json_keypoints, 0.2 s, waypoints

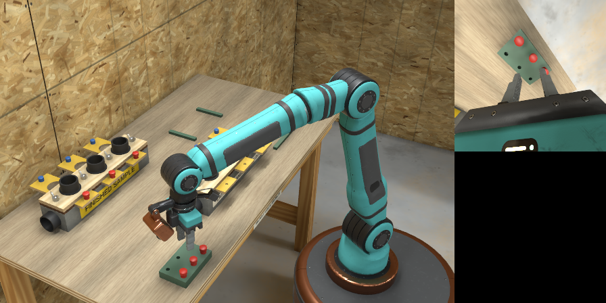R 461 576 111, 0 0 -100, -86 51 0, 38. Base. Camera -120 1549 1157, 35 -75 -56, -91 -42 -1
{"arm": {"points": [460.9, 576.1, 231.4, 485.6, 561.4, 111.4, 436.0, 590.8, 111.5]}, "base": [0.0, 0.0, 0.000]}

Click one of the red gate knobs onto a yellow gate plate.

{"arm": {"points": [449.5, 613.5, 197.0, 473.9, 599.6, 76.8, 424.4, 629.0, 77.2]}}
